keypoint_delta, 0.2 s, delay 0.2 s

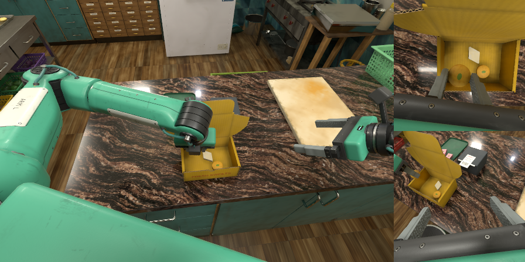R 299 396 305, -53 64 55, 73 1 69, 110. L -5 515 346, 1 96 29, 100 0 -3, 41. Base. Head 17 51. Camera 1570, 0 78 63, 100 0 0

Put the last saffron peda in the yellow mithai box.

R500500500 L519523493496500499505500499 B500500500
